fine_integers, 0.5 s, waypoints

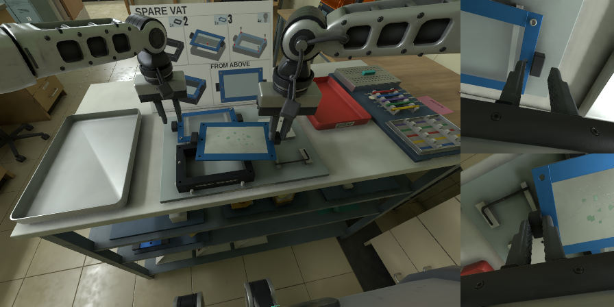R 412 -175 98, 0 0 -100, 16 99 0, 15. L 554 79 66, 0 0 -100, -2 100 0, 30. Base. Head -10 50. Camera 116 -13 412, 63 -11 -77, -17 -99 0
41176,-17534,9778,-2532,-31297,51,1501,55398,7853,6630,-362,31367,-51,2970,0,0,0,-1683,8786

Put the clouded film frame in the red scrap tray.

43117,-29376,10191,-12387,-28841,-10,0,55396,7850,6630,-364,31366,-42,2969,0,7,3,-1681,8784
